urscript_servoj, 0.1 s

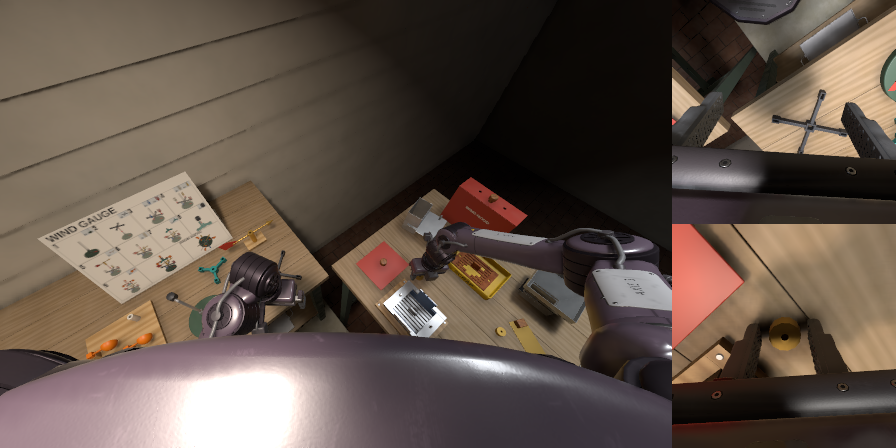R joints 56 42 -108 68 -43 -9 -69, 426 -304 14, 0 0 -100, 10 -100 0, 42. L joints -32 9 -16 135 -5 -103 23, 269 148 234, 0 0 -100, 0 100 0, 110. Torso joints 946. Base. Camera 124 0 843, 54 1 -84, 1 -100 0
servoj([0.9775, 0.7274, -1.8929, 1.1804, -0.7446, -0.1525, -1.2076]) # right
rq_move(156) # right
servoj([-0.5501, 0.1523, -0.2804, 2.3618, -0.0919, -1.7940, 0.4068]) # left
rq_move(0) # left
set_torso([0.946])
set_base([0.000, 0.000, 0.0000])

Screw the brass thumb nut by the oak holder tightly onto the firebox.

servoj([0.9779, 0.7245, -1.8922, 1.1759, -0.7461, -0.1494, -1.2085]) # right
rq_move(219) # right
set_base([0.000, 0.000, 0.0003])
